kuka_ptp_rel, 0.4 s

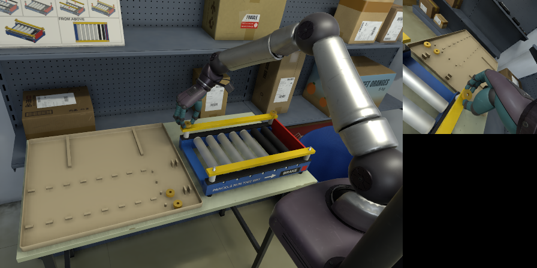R joints 3 59 18 66 25 59 -106, 612 184 130, 0 0 -100, -16 99 0, 23, tips 15 28 124, 24 66 126, 6 65 125, -10 40 66, -21 39 60. Torso joints 665. Base. Camera -156 539 710, 71 -38 -59, -39 -91 13

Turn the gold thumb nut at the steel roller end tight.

PTP_REL {A1 -7.41, A2 -9.65, A3 -6.17, A4 18.33, A5 16.12, A6 -34.04, A7 25.54}
GRIP(5.0)
SET_thumb({thumb_x 0.7, thumb_y 8.4, thumb_z -3.0})
SET_index({index_x -0.3, index_y -5.3, index_z -1.6})
SET_middle({middle_x 0.0, middle_y -3.8, middle_z -1.1})
SET_ring({ring_x 0.1, ring_y 0.0, ring_z -5.0})
SET_little({little_x 0.9, little_y 1.1, little_z -4.3})
